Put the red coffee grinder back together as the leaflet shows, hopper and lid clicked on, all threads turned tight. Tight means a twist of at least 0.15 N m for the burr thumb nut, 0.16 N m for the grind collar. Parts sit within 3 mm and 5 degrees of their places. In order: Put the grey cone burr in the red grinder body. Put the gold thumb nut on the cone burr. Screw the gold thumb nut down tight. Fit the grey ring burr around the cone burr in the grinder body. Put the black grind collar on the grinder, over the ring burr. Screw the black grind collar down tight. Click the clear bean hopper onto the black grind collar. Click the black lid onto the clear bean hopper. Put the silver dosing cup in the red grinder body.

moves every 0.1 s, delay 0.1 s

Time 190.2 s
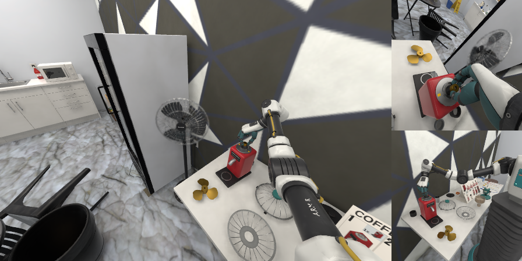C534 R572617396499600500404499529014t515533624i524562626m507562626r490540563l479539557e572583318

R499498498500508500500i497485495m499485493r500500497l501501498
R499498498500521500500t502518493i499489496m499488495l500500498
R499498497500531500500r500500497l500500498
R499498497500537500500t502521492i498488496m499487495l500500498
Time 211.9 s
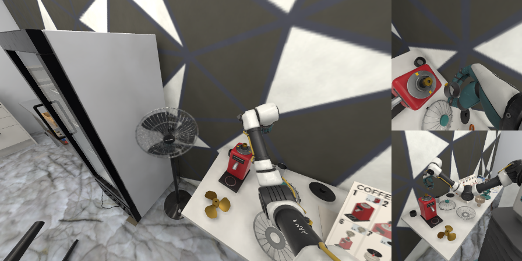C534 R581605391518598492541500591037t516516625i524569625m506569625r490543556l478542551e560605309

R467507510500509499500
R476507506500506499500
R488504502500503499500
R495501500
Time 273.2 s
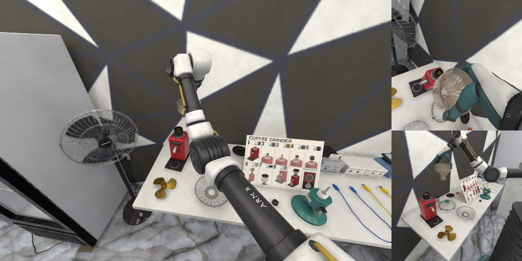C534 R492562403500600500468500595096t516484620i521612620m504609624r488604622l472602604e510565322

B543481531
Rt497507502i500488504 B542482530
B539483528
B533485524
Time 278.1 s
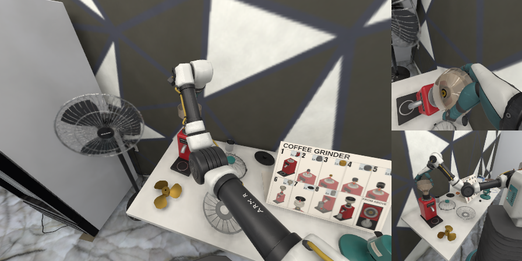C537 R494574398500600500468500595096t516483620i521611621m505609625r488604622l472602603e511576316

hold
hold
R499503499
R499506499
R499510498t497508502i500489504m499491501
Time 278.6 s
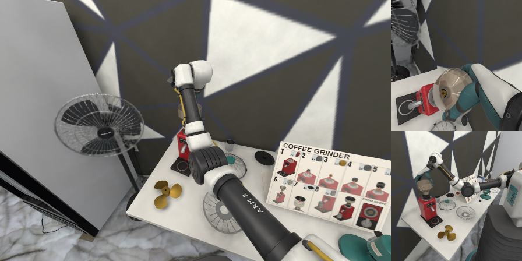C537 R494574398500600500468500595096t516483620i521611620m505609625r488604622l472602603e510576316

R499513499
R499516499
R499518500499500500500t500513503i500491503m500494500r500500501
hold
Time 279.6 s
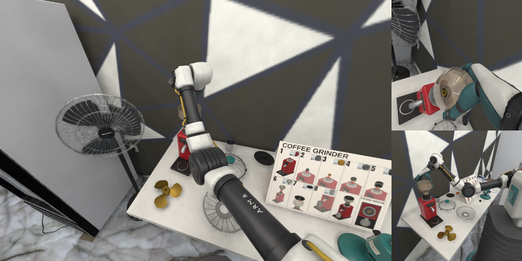C536 R494575399500600500468500595096t516485621i521614619m504611623r487606622l472602603e511577317

R499504499
R499500499
R499497498
R499494498
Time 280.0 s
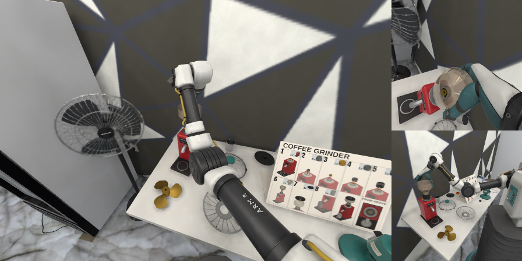C537 R494574398500600499468501595096t516486621i521614619m504611623r487606622l472602603e511576316

R499494498
hold
hold
Rt499505501i500495502m500496501r500499500l500501500
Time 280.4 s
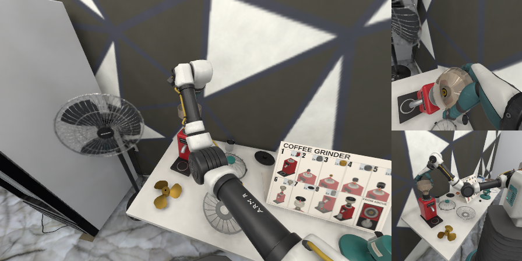C537 R494574397500600499468501595096t516486621i522614619m504611623r487606622l472602603e510576315

R499494498t500499500i500500501m500499500r501500500
Rt500497499i500502499m500502499r500502499l500501499
Rt499496497i500503497m500504497r500504498l500503498
Rt500492495i500510491m500512491r500516489l500514490
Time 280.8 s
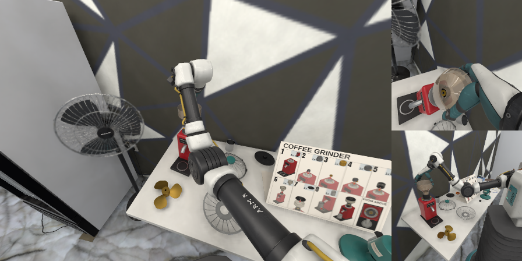C537 R494573397500600500468500595096t516483620i522616619m504613622r488608621l472603603e510576315

Rt501487492i500508493m500512490l499517486
Rt499490495i499505497m500508494r500512492
Rt499494496l499505495
hold
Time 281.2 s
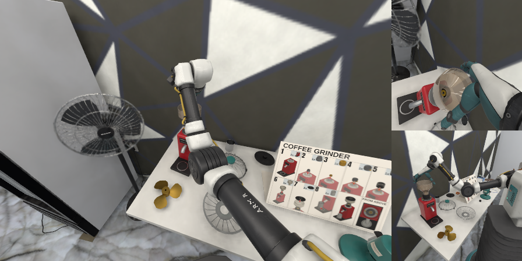C537 R494573397500600500468500595096t515470613i521624612m504625613r487624610l471619591e510576316

Rm500499500
hold
R499498499
R499492499
R499482499
R499472498
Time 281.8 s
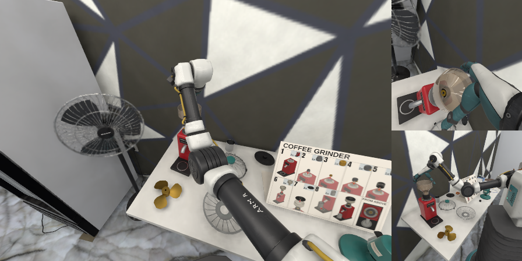C537 R494572397500600500468500595096t515469612i521624612m504624613r487625610l471619590e510574316

R499466498
R500470498
R500483498
hold
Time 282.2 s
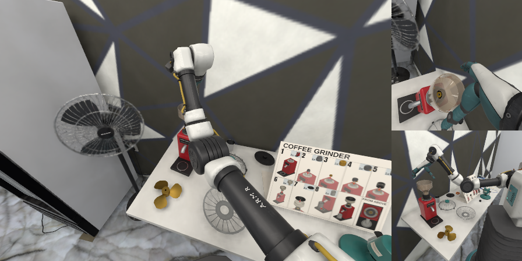C537 R494561397500600500468500595096t515469612i521624612m504624613r487625610l471619590e510566318

R499499499
hold
hold
Rt500502501i501497502m500499501r500498500
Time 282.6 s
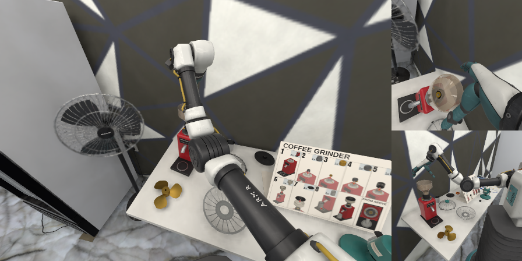C537 R494560397500600500468500595096t515469612i521624612m504624613r487625610l471619590e511565318

Rt501507505i502492506m500495504r500476507l500494505
Rt501512509i502486510m501489509r500436497l503463516
Rt499515509i502484510m502485510r502425471l506430499
Rt500512506i501489506m502487508r503446454l507431466
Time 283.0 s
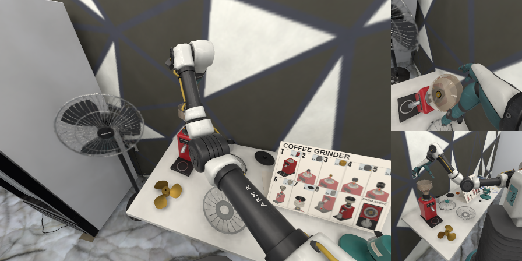C537 R494560397500600500468500595096t516478619i523614620m505616620r487576614l473594606e511565318

Rt499507503l505463454
Rt500503501m500497501r501496485l502491473
Rl500500491
R501498498t500506502i500495502m500494500r500500495l500500496
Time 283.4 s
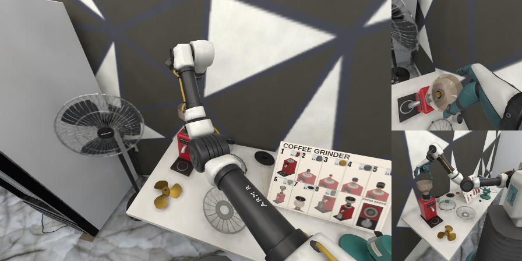C537 R494560397500600500468500595096t515488623i524606624m506606625r490540571l479539563e511565318

R511495498500503500500t500514501i500488501m500488500r500500495
R524492498500505500500t500513501i500489501m500488500
R539495498500508500500t500510500i500490499m500488500
R548503497500510500500i500490500m500488500
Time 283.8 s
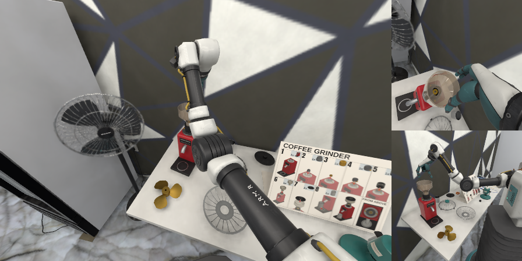C537 R503559397500600500474500597076t515502626i523593626m506592625r490540566l478539559e515566320

R553510497500513500500i500489500m500488500
R553514497500515500500t500502498i500495500m500495500
R552517497500516499500t500509500i500496500m500495500
R551519497500517499500t500501500i500499500m500499500
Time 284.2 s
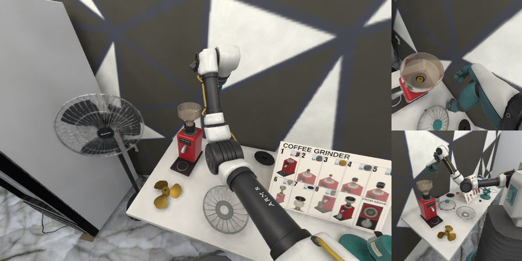C537 R521564397500600500491500600063t515505624i523583626m506582625r490540566l478539559e522573321

R549521497500517500500t500504500i500496500m500495499r500500499l501500499
R549523497500518500500t500503500m500499500r500501500l501500500
R547524497500518500500r500501500
R546524497500519499500t500504500r500500501l500500501
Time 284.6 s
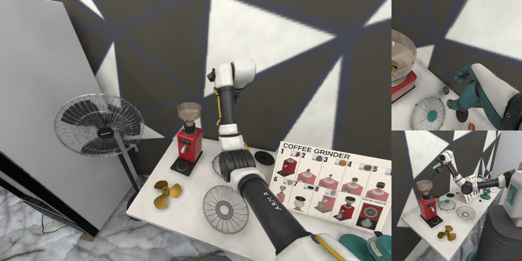C537 R544574396500600500518500598053t515511625i523579626m506579625r490541566l479539559e537585320

R543524497500519499500t500504500i500498500m500498500r500499500
R542525497500519499500t501510499i500494499m500495499r500500497l500500498
R541526498500519500500t500501500i500501500m500501500r500500499l501500500
R541527498500519500500i500502500l500500501
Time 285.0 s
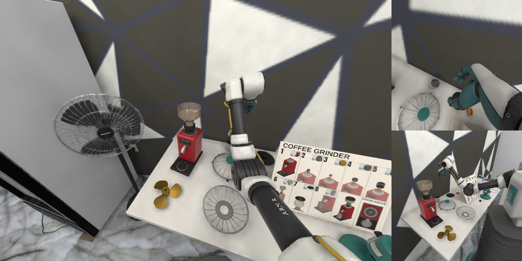C537 R562585395500600500543500590043t516518624i523576625m506576625r490540565l479539558e547592317

R541528497500519500500l500500501
R541529497500519499500m500501500r500500501
R540530497500519499500
R540532498500519500500
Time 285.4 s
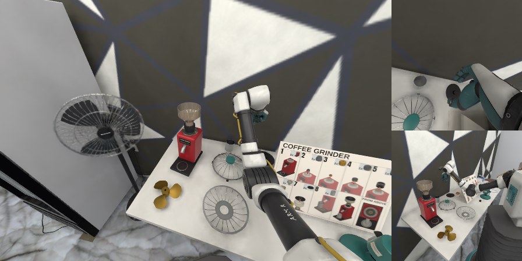C537 R576596395500600500563500578050t515515625i523579625m506580625r490540566l479539560e554596314

R540534498501519500500
R540535497500519500500
R539537497500518499500
R538538497500517499500
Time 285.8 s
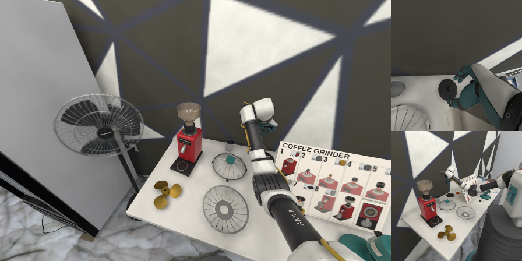C537 R595612394500600500583501556050t515514625i523579625m506580625r490540566l479539560e564600309

R535540497501516500500
R533541497501515500500
R528544498500513500500
R522543498500511499500
